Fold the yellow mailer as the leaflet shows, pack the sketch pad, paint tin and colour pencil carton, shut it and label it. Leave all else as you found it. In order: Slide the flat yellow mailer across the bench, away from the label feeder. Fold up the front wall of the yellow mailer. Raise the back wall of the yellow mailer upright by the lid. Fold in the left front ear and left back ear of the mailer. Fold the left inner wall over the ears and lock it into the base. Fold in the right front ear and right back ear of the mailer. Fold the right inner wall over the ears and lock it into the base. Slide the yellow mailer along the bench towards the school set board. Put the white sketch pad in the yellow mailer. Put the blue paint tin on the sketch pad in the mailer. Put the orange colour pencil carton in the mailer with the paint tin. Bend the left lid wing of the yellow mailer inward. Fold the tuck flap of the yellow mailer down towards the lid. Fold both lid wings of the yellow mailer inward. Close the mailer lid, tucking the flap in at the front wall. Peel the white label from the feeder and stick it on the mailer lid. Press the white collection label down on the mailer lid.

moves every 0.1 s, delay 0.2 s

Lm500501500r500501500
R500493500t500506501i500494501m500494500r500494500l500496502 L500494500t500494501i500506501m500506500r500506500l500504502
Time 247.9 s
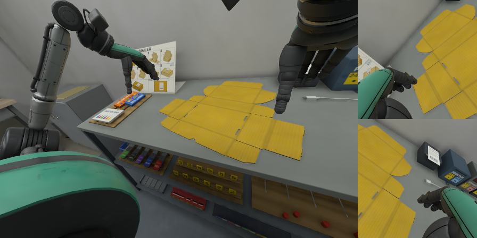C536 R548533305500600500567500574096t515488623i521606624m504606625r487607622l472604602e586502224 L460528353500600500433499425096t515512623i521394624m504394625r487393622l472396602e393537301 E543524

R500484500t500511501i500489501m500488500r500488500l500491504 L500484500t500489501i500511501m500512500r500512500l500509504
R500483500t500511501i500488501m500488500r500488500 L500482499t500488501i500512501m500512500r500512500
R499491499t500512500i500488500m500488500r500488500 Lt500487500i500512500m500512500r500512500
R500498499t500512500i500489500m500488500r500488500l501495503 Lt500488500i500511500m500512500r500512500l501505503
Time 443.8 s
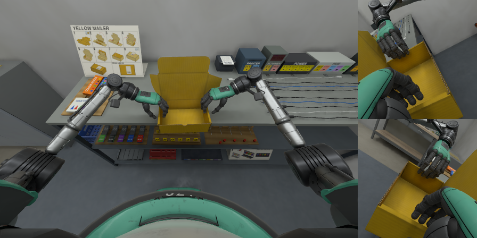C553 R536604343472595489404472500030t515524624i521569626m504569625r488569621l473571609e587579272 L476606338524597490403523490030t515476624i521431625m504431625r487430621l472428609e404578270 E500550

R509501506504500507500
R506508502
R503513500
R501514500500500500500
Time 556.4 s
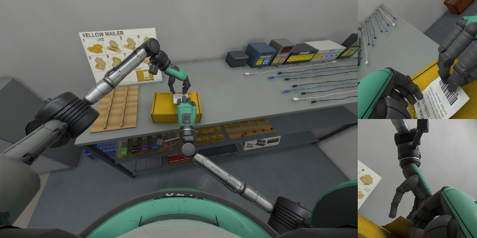C554 R501596346497540591499408540000t516542623i521553624m504552625r488550621l473550610e571599240 L500596364499600499400499499032t515477624i521430625m504430625r488429621l473427609e430557298 E500550

L500516500
L500516500
L499513500
Lt499499500
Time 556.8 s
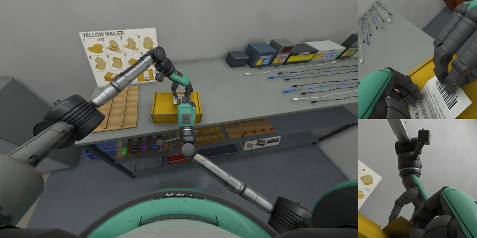C554 R501597346497540591499408540000t516542623i521553624m504552625r488550621l473550610e572599240 L502603364498600500400498499032t516477624i521430625m504430625r488429621l473427609e432559298 E500550

Rt500512496i499491497m501493497 Lm500499501
Lt499498501i500498501
hold
Rt500506498i499496498m500497498 Lt498497500
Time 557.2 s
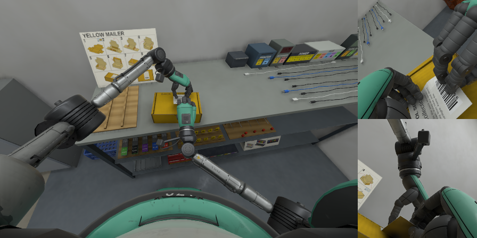C553 R501597347497540592499408540000t516542623i521552625m504552626r488550621l473550610e572599241 L502603364498600501400498499032t516478624i521431625m504430625r488429621l473427609e433559299 E500550

Rt500501500i500501500m499500500 Li500497500m500498501
Rt500499500m500501500r500501500l500501500
R501500501i500502500m500502500r500502500l500502500
Rt500498499i500503500m500503500r500503500l500503500 L499513500i500497501
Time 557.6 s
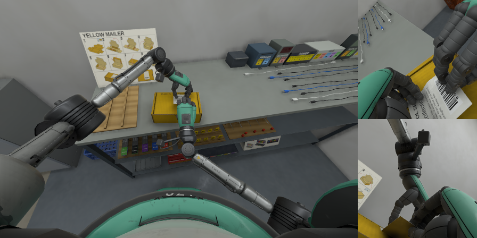C553 R501597346497540592499408540000t516541624i521553625m504552626r488550621l473550610e572599241 L502603364498600501400498499032t516478625i521431625m504430625r488429621l473427609e433559299 E500550

Rt500498499i500504500m500504500r500504500l500504500 Lt498497500m499498501
Rt499491499i500509500m500510499r500511501l500509500
Rt499488500i500509501m500510500r500512501l500512500
Rt499488500l500508500 Lt498497500i500496501
